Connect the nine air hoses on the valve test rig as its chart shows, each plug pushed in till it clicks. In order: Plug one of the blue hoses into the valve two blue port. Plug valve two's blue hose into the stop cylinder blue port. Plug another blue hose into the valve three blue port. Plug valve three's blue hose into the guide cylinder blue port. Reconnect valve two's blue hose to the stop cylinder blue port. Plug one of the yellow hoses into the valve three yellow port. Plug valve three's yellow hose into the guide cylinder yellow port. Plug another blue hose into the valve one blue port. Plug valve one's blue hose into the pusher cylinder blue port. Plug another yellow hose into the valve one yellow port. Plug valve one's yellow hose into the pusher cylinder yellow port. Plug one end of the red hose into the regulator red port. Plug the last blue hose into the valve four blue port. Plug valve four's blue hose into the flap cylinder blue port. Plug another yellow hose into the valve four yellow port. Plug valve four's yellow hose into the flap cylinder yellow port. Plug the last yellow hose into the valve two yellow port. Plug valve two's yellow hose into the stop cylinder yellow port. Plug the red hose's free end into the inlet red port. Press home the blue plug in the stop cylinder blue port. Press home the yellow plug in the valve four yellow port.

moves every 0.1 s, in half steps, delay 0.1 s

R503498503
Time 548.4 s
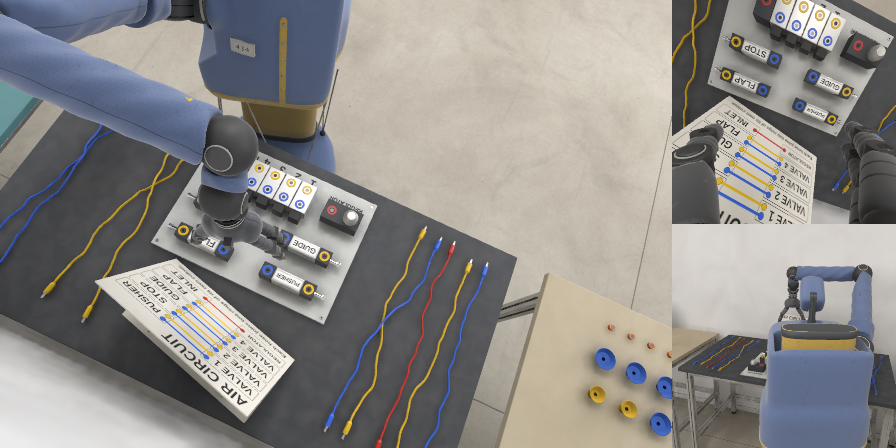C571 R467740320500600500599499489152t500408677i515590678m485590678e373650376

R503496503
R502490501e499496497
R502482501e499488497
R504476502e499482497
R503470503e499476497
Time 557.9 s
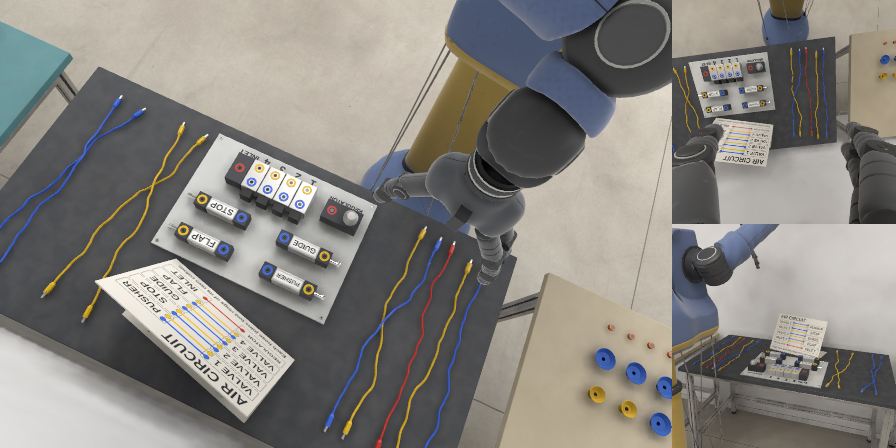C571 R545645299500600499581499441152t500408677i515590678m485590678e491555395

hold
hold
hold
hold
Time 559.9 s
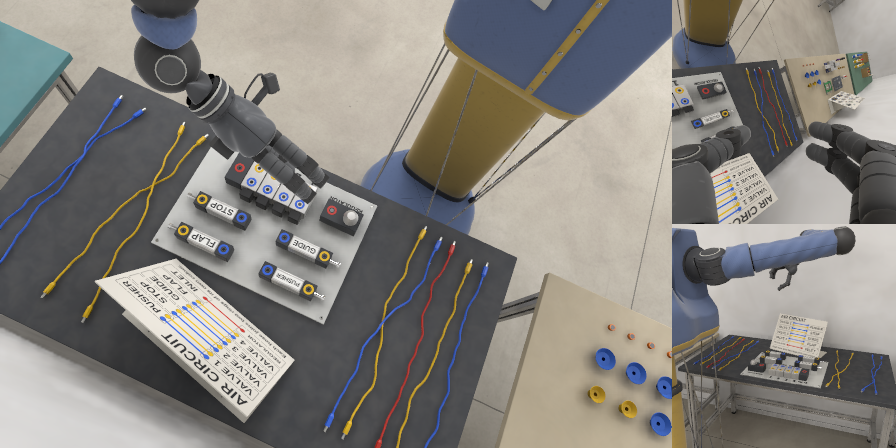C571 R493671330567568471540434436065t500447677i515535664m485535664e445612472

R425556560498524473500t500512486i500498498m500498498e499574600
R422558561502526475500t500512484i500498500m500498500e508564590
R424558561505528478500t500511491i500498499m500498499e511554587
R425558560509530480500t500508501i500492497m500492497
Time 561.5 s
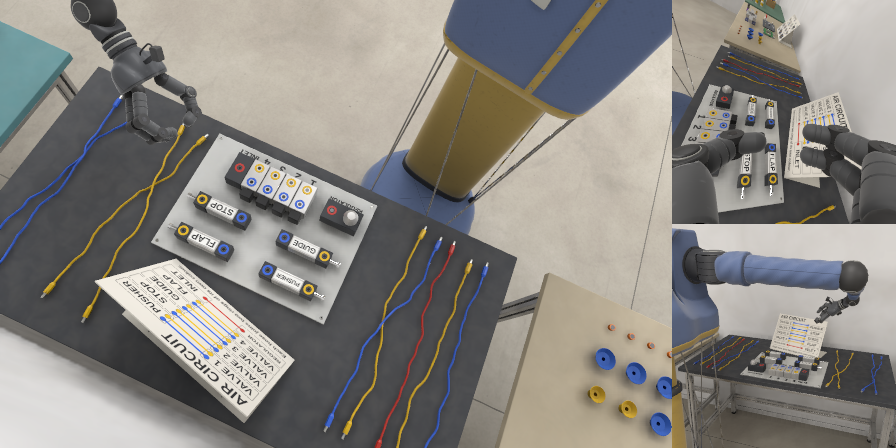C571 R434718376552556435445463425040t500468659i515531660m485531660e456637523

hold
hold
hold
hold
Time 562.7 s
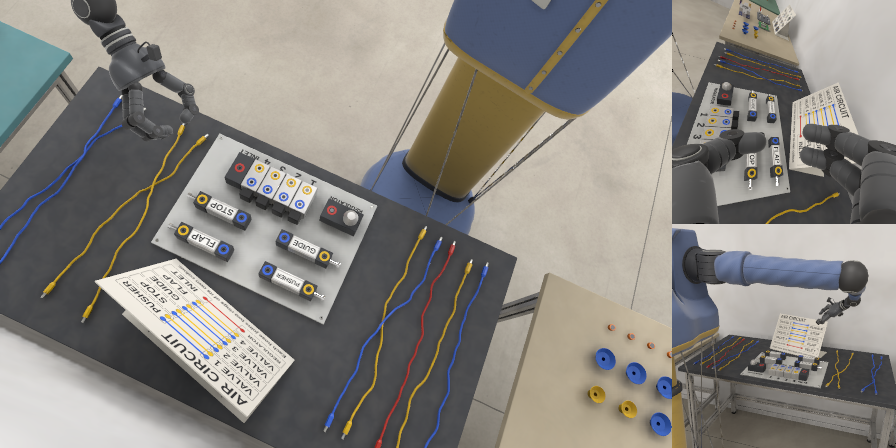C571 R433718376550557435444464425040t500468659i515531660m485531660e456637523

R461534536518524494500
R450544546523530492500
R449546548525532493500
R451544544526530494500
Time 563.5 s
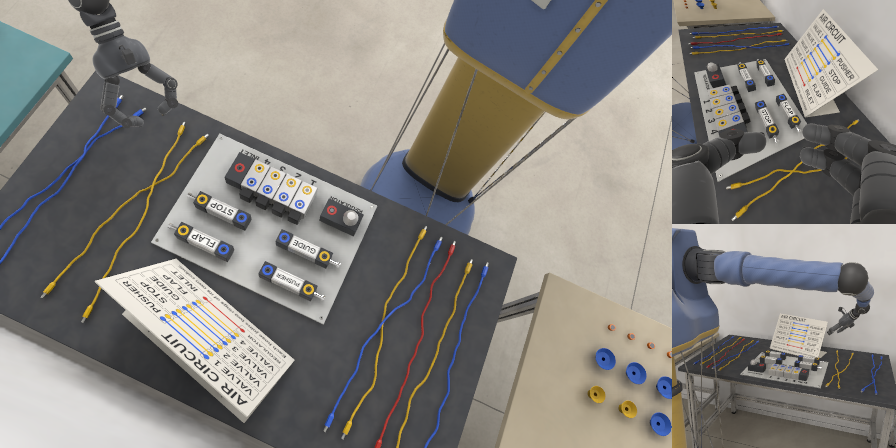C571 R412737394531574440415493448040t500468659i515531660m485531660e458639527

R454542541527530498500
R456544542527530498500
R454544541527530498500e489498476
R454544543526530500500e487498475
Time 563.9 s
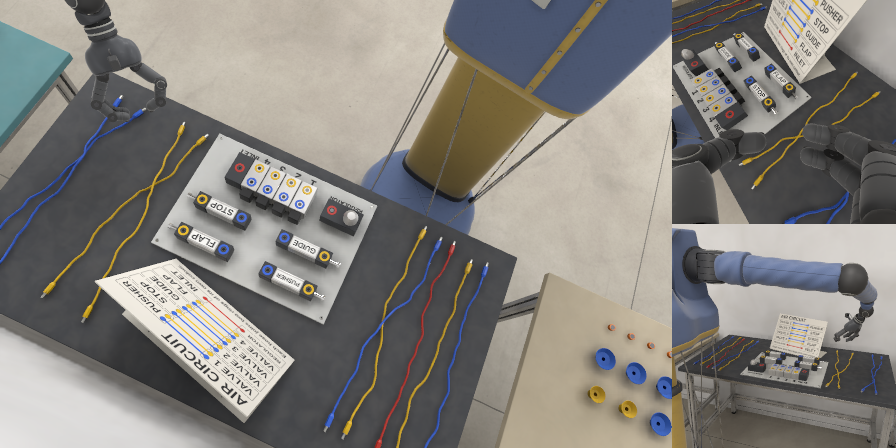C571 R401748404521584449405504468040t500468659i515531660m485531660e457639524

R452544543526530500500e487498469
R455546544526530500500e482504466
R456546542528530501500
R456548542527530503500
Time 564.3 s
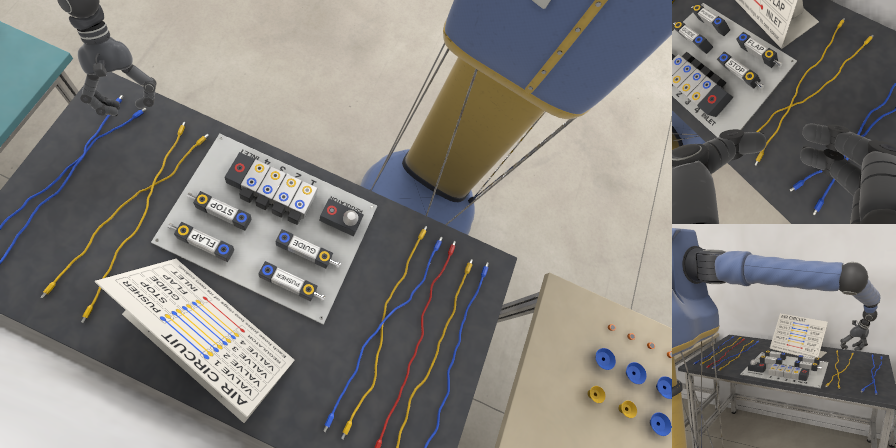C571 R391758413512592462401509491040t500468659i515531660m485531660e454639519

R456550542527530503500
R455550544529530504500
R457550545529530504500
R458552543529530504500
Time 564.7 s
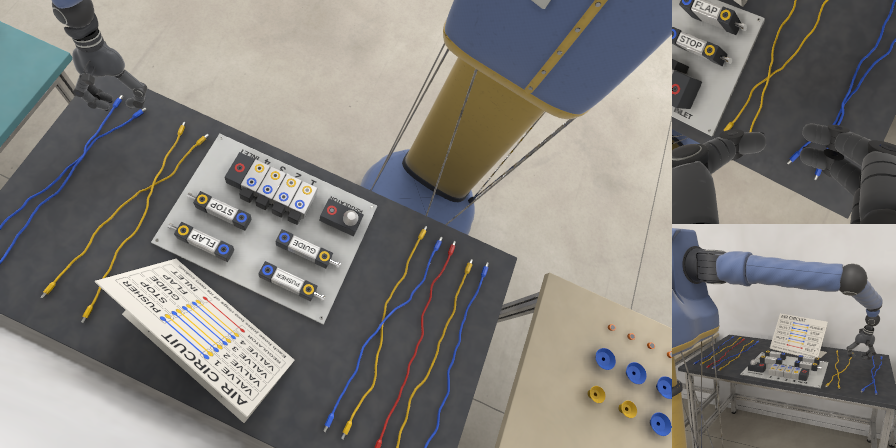C571 R381770423505597478401508514040t500468659i515531660m485531660e451641510

R457554545529530504500
R459556546529528504500
R461558546529526504500e480526409
R461566551520518504500e483532421
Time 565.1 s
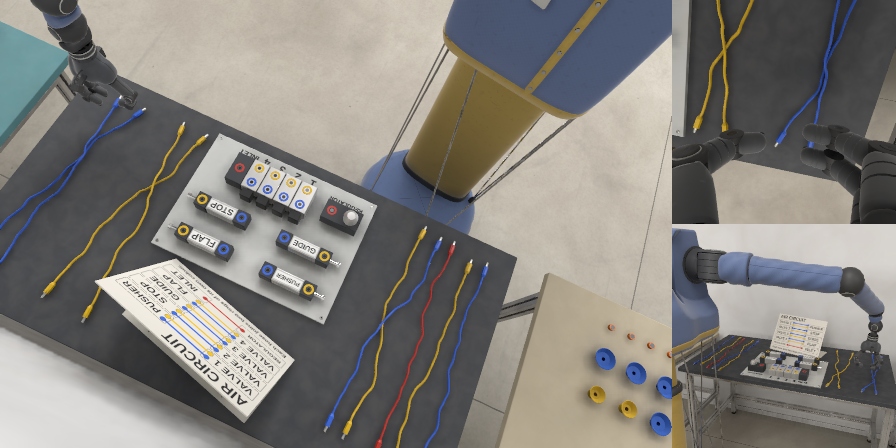C571 R371782433502600497406503535040t500468659i515531660m485531660e447645496

R461572557
R471572559
R482562549
R497548533
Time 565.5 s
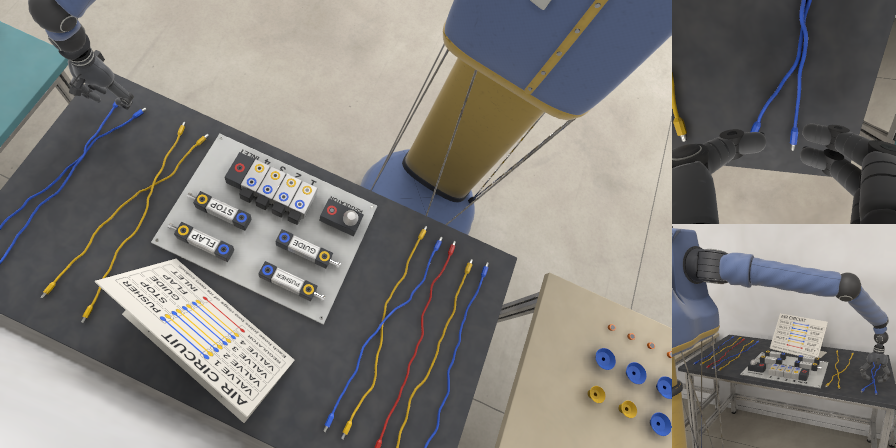C571 R364797444501600501408501538040t500468659i515531660m485531660e446653490

R506534522
R509516510
R507504505500500500500
R504496502
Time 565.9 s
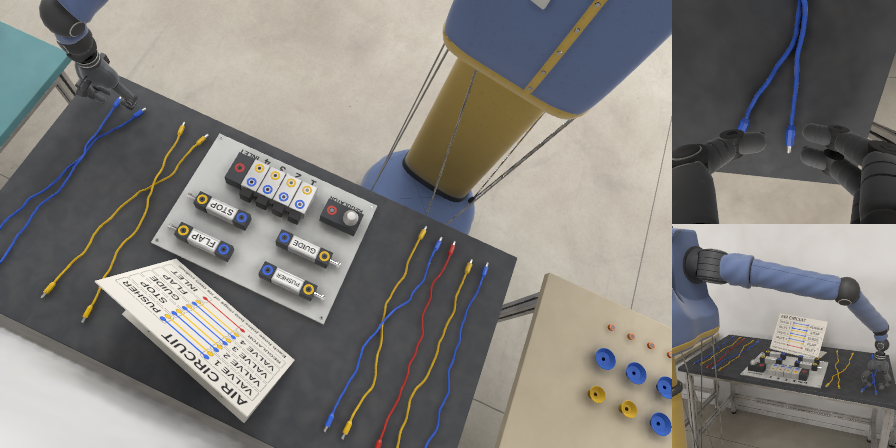C571 R365803447501600501407500538040t500468659i515531660m485531660e447655490

hold
R502498501t500505500i500496500m500496500
R497506501t500506500i500495500m500495500
R493514501501502503500i500495500m500495500
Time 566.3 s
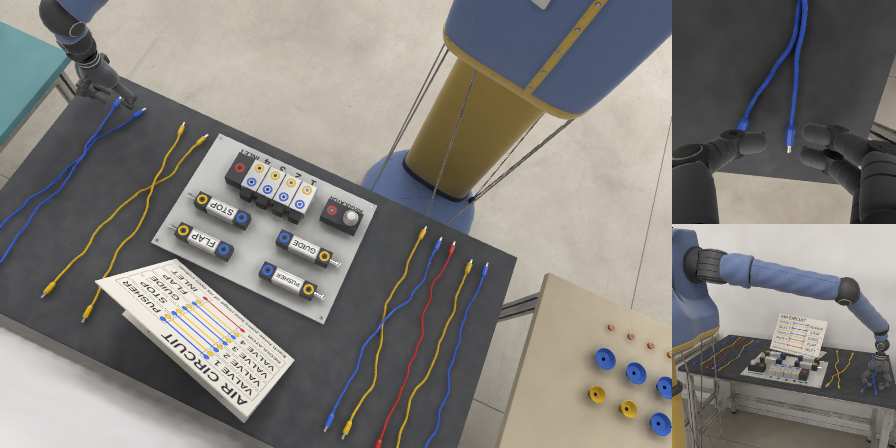C571 R364803447501600501407501538034t500471659i515528660m485528660e447656489

R490518502501504503500t500503500i500495500m500495500
R493520501i500496500m500496500
R497520501t500502500
R501518503t500499500i500499500m500499500
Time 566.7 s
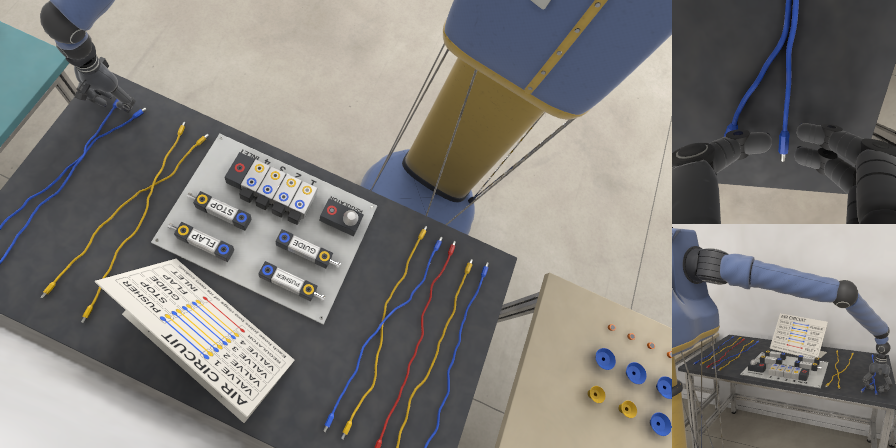C571 R362808447500600501408500540026t500474659i515523660m485523660e447660485

R503514503t500502498i500497499m500497499
R504508500t500500499i500499500m500499500
R504502500t500503499i500497499m500497499
R504500500t500501501i500501501m500501501
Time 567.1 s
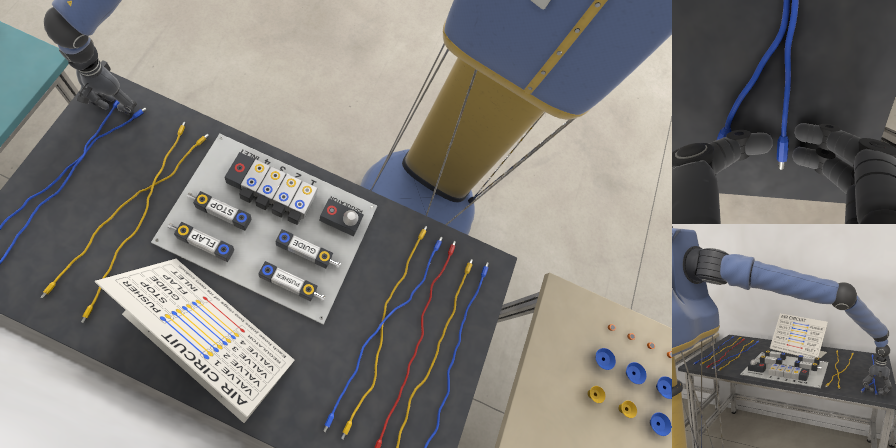C571 R362811447500600501408500540023t500475658i515521659m485521659e447662484

hold
R502498501500502500500
hold
Rt500504500i500497500m500496500
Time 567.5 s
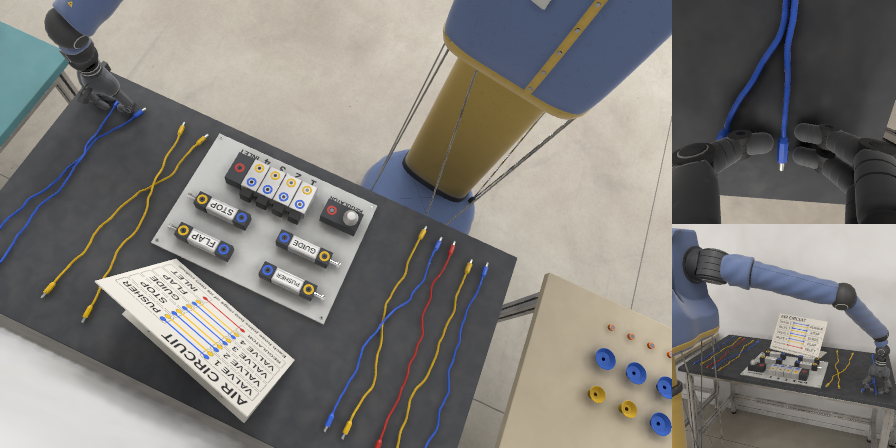C571 R362811447500600501408500540023t500476658i515521660m485522660e447662483

R504498502t500505500i500496500m500495500
hold
Rt500503500i500496500m500495500
Rt500503501i500496501m500495501
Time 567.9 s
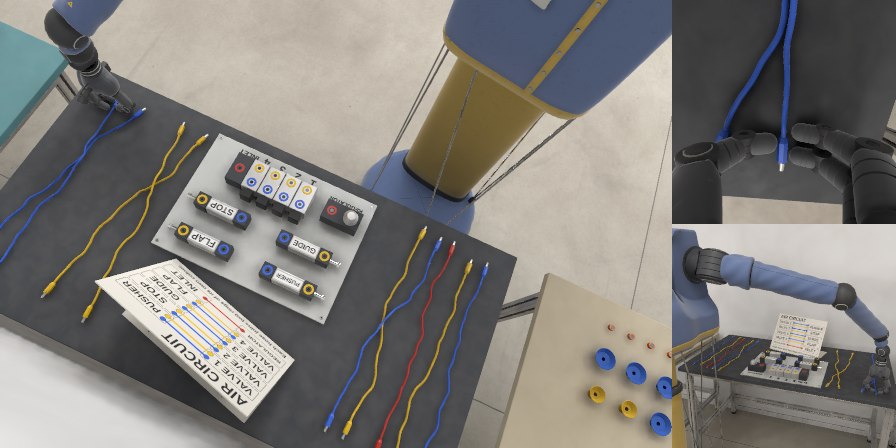C571 R362811447500600501408500540013t500481658i515517659m485516660e447662483

Ri500496501
Rt500498500i500496501m500501500
Ri500495500
Ri500495500
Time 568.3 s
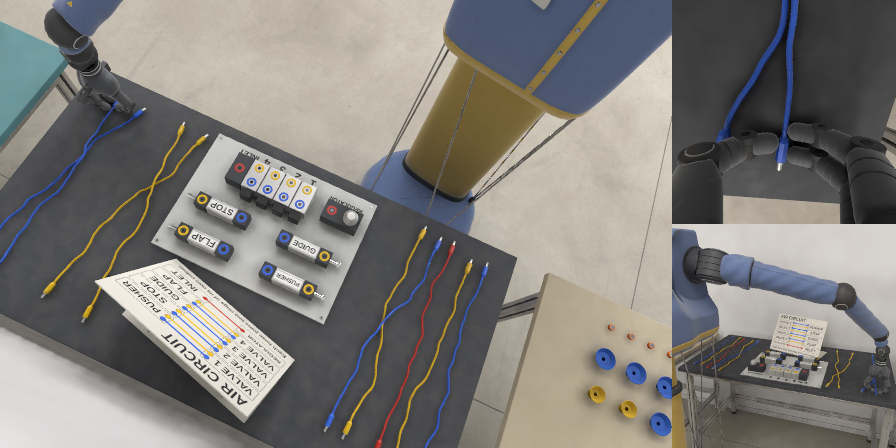C571 R362811447500600501408500540010t500481658i515512660m485515660e447662483

Ri500495500
Ri500496500
Ri500496500
Ri500496500
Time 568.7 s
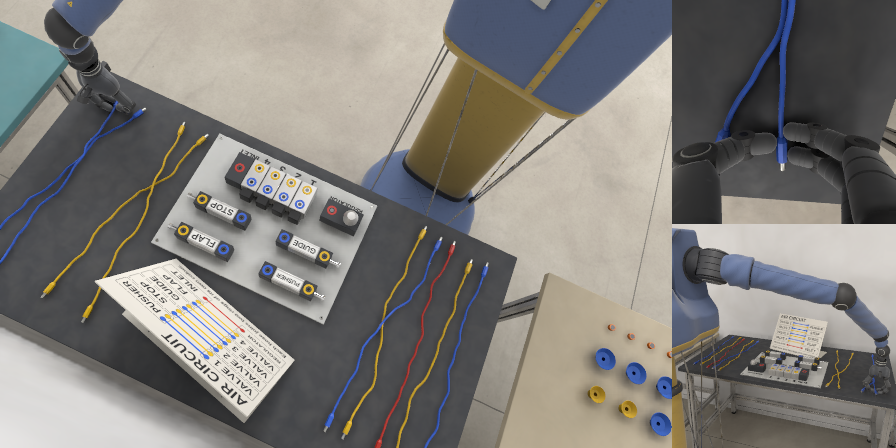C571 R362811447500600501408500540009t500480658i515508660m485516660e447662483

Ri500496500
Rt500503500i500499500m500499500
Rt500506499i500498499m500497499
Rt500509496i500496497m500494497
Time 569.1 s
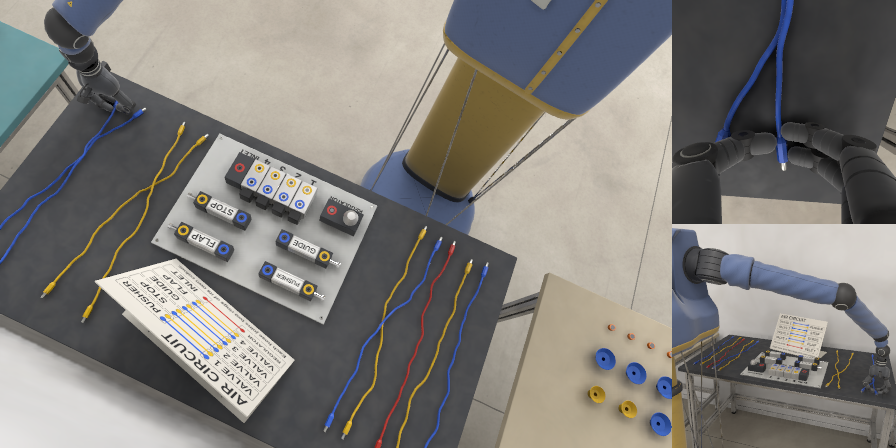C571 R362811447500600501408500540007t500481658i515506660m485516660e447662483

Rt500509496i500494497m500493497
hold
hold
hold
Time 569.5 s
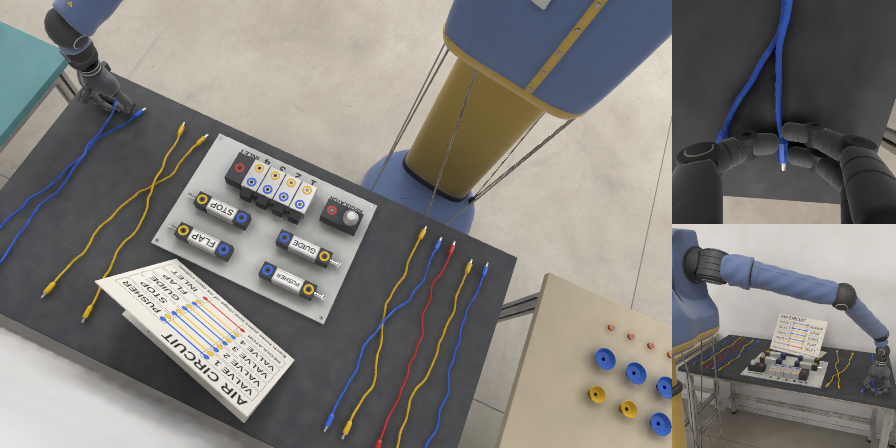C571 R362811447500600501408500540005t500483658i515506660m485515660e447662483

R504492500
R504486500t500512494i500490495m500490496
R504480502t500517491i500486492m500486493
R506474502t500517490i500485491m500485492
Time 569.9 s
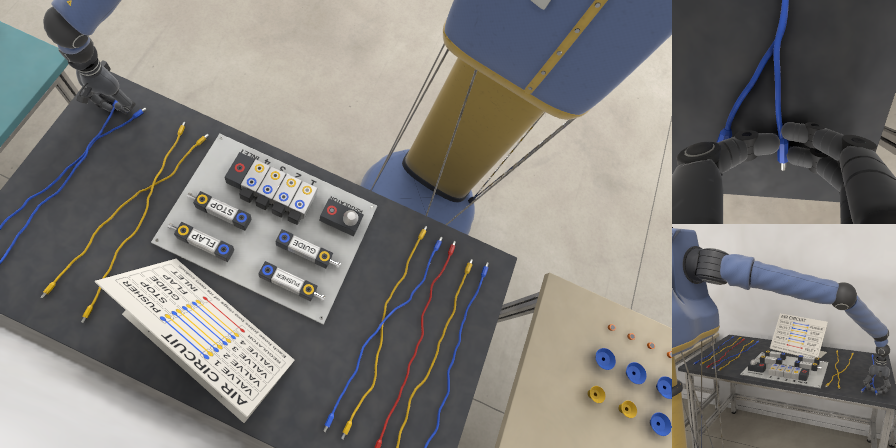C571 R362810448500600501409500540003t500485658i515506660m485514660e447661485

R510460507
R516446513500504500500t500516490i500485490m500485492
R529436530500508500500
R540432539498510499500
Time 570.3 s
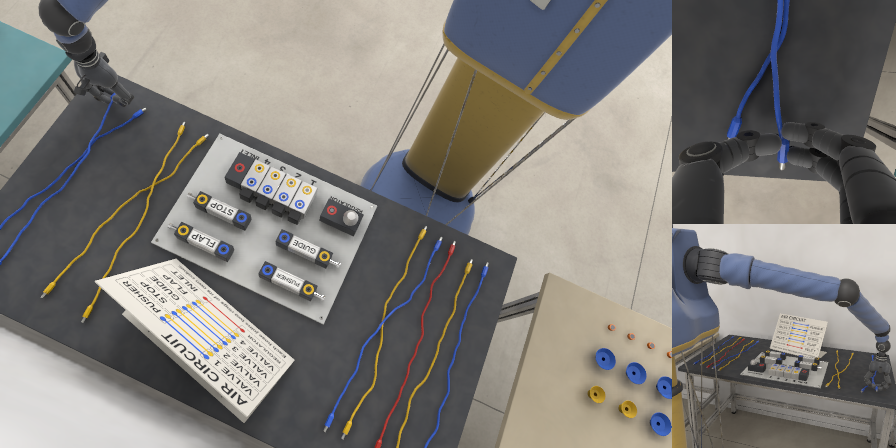C571 R365800450500600501410499543002t500486657i515506661m485514660e448655495

R550436551499510497500
R555444556499510497500
R561456561501508498500
R564464564501508498500
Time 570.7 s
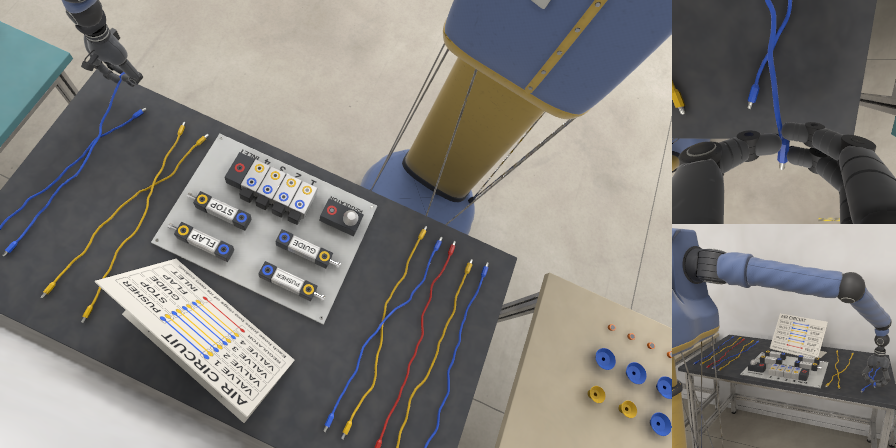C571 R375789461500600501413499549002t500486657i515506661m485514660e453647516

R566472565
R565478567
R567484567
R567486567
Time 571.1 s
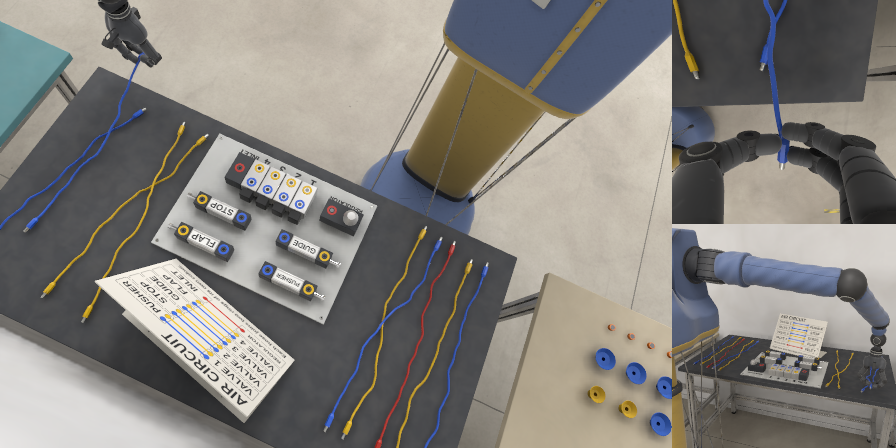C571 R389785475500600501414499551002t500486657i515506661m485514660e462642534

R567490567
R567492567
R567496567
R565498567
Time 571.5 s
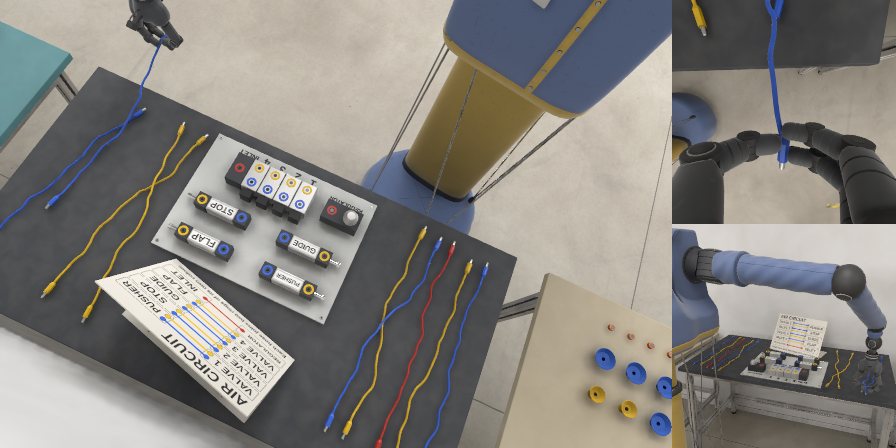C571 R402784489500600501414500551002t500486657i515506661m485514660e471637548

R558498559
R551498550
R537500535
R528500527
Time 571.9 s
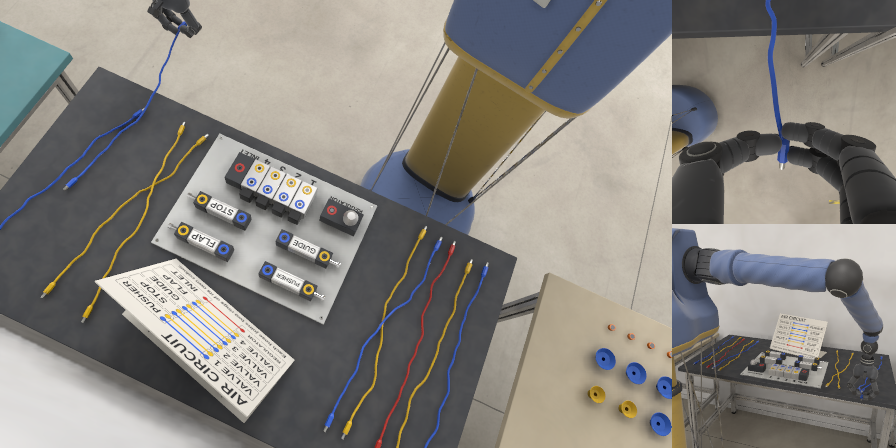C571 R412785499500600501414500551002t500486657i515506661m485514660e478633557

R515498515
R508496506
hold
hold
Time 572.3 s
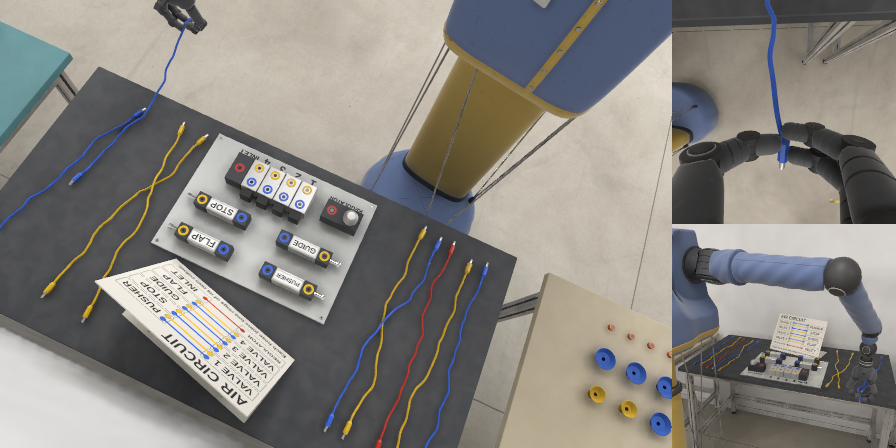C571 R414785501501600501414500551002t500486657i515506661m485514660e479633558

Re503516503
Re499516502
hold
hold
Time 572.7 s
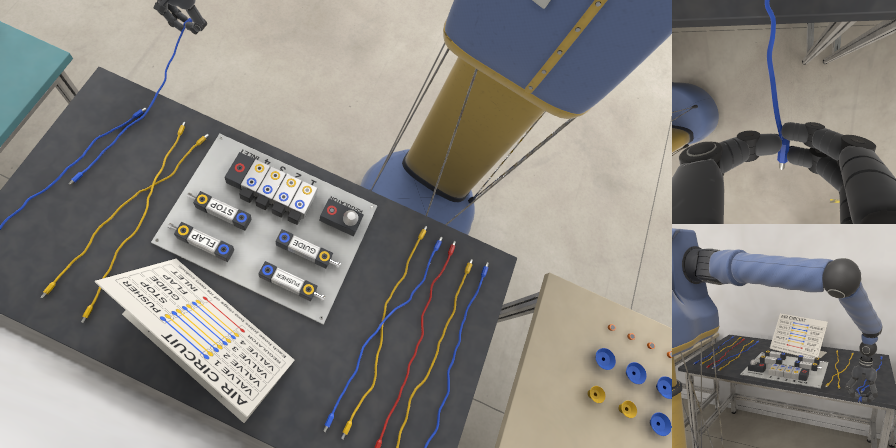C571 R414785501501600501414500551002t500486657i515506661m485514660e480634559

R504498502500502500500
hold
hold
hold
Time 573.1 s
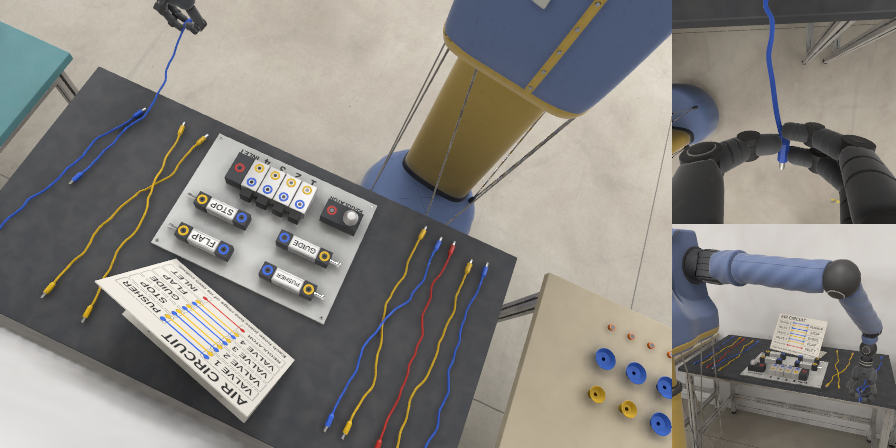C571 R414785501501600501414500552002t500486657i515506661m485514660e480634559

hold
hold
hold
hold
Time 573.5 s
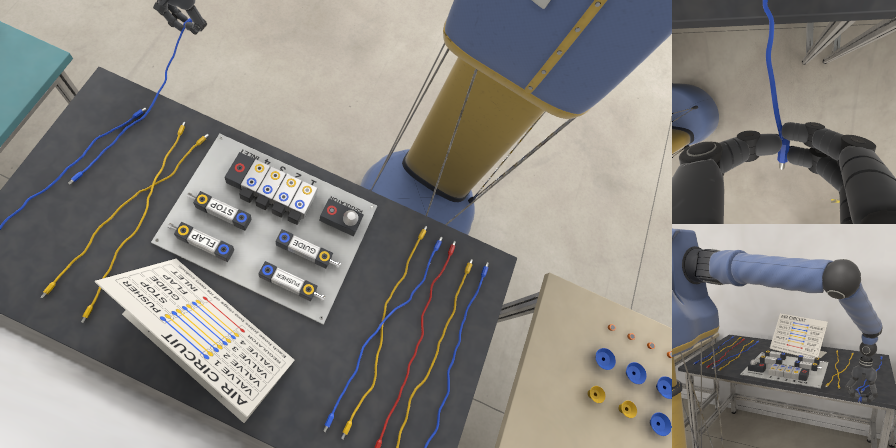C571 R414785501501600501414500552002t500486657i515506661m485514660e480634559

hold
hold
hold
hold
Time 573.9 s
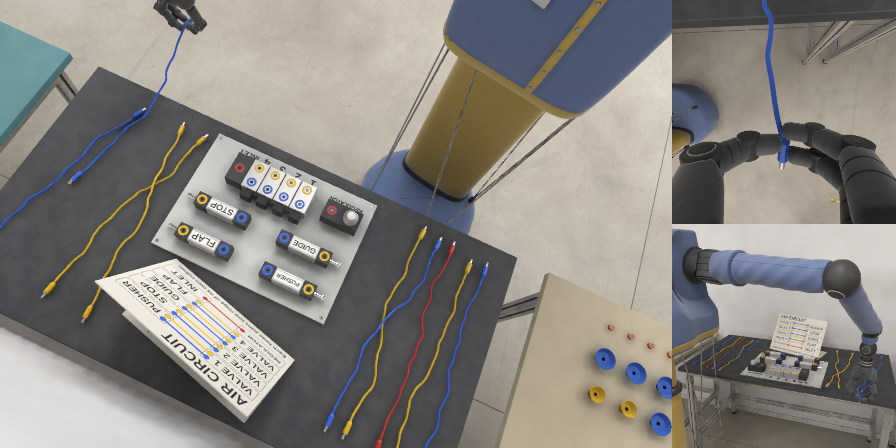C571 R414785501501600501414500552002t500486657i515506661m485514660e480634559

hold
hold
hold
hold
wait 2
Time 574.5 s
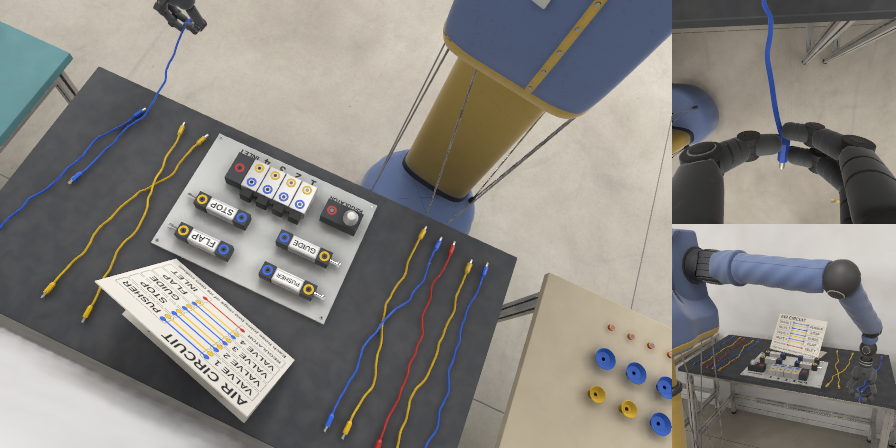C571 R414785501501600501414500552002t500486656i515506661m485514660e480634559

hold
hold
hold
hold
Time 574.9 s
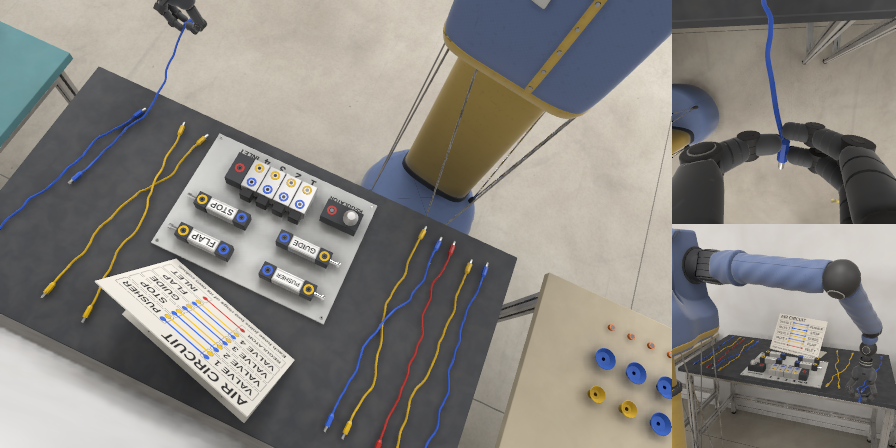C571 R414785501501600501414500552002t500486657i515507661m485514660e480634559

hold
hold
hold
hold
hold
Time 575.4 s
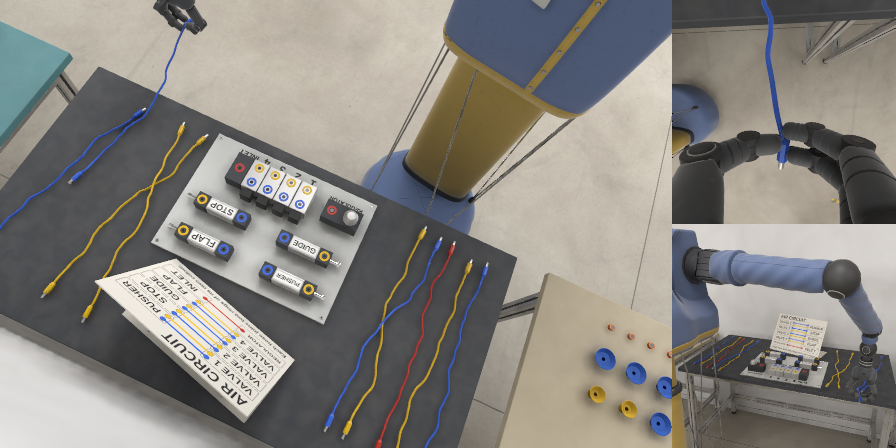C571 R414785501501600501415500552002t500486657i515507661m485514660e480634559

hold
R504496500500498500500
hold
Ri500484489m500485492
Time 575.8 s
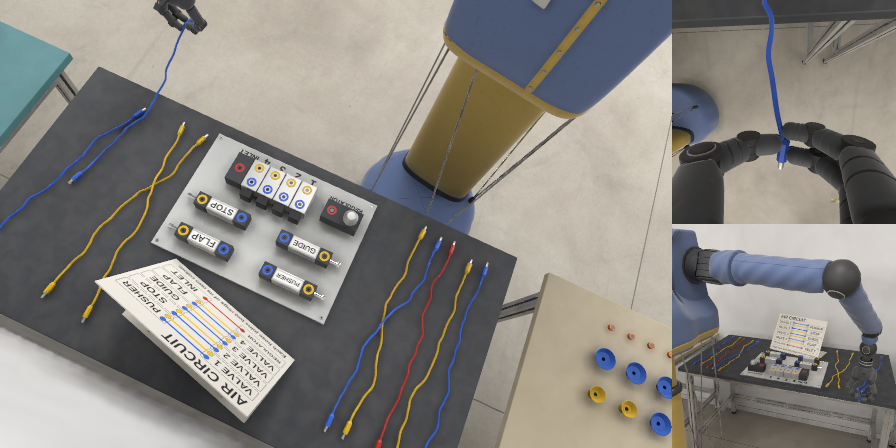C571 R414785501501600501414500551002t500486657i515507661m485514660e480634559

R502496501
hold
hold
hold
